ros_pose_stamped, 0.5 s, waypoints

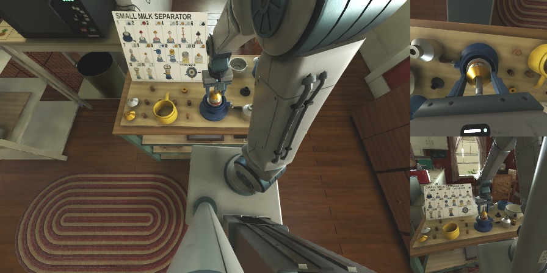R 395 129 141, 0 -1 -100, -21 98 0, 56. Base. Head 3 69. Camera -20 153 678, 36 2 -93, 5 -100 0
pose: {position: {x: 0.3951, y: 0.1293, z: 0.1411}, orientation: {x: 0.106, y: -0.994, z: 0.002, w: 0.003}}
gripper: {position: 0.0564}
base: {forward: 0.0000, left: 0.0000, turn_left: 0.000}
head: {pan: 0.053, tilt: 1.201}

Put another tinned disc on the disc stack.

pose: {position: {x: 0.3949, y: 0.1300, z: 0.1391}, orientation: {x: 0.103, y: -0.995, z: 0.003, w: 0.003}}
gripper: {position: 0.0694}
